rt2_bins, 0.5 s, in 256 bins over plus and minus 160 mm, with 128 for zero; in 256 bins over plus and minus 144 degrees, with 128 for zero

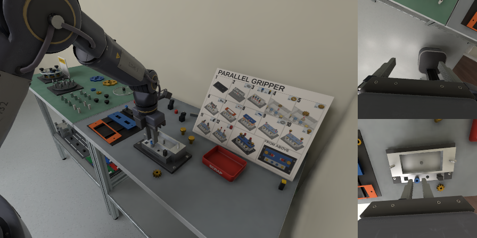R 534 -283 80, 8 -3 -100, -28 -96 0, 22. L 434 297 230, 0 0 -100, 0 -100 0, 110. Base. Camera 93 -574 494, 78 33 -53, 41 -91 4

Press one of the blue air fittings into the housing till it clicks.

0 129 128 129 129 131 128 255 128 128 128 128 128 128 0 128 128 128
